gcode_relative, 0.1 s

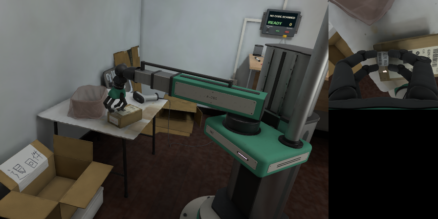R 434 -586 557, 12 -17 -98, -96 -27 -7, 20, tips 18 -19 131, 18 17 130, -18 17 131, -18 -18 131. Camera 794 636 1143, -45 -80 -41, -89 46 8

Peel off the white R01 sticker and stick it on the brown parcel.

G91 G1 X0.3 Y0.1 Z-1.2 A2.6 B2.0 C2.2 S5.5
